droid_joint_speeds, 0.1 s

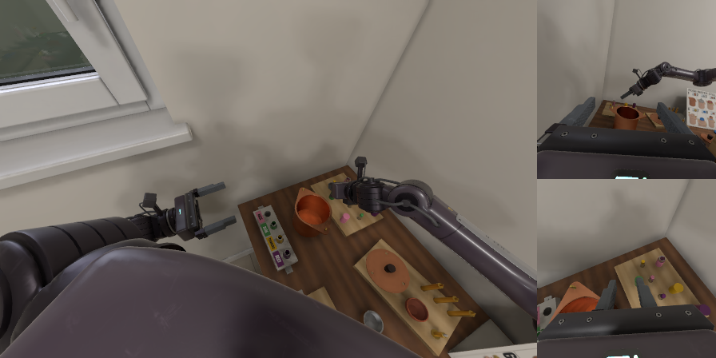R joints 55 41 -71 105 -44 -41 -85, 563 -46 162, 59 31 -74, 46 -89 0, 35. L joints -53 3 49 137 -67 37 -154, 291 230 285, 73 -69 4, -69 -72 11, 110. Torso joints 794. Base. Camera 121 30 697, 55 25 -80, 41 -91 0

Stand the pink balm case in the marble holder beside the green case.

[0.04, -0.25, -0.07, -0.86, 0.40, 0.32, -0.41, 0.68, 0.00, 0.00, 0.00, 0.00, 0.00, 0.00, 0.00, 0.00, 0.000, 0.000, 0.000, 0.00]
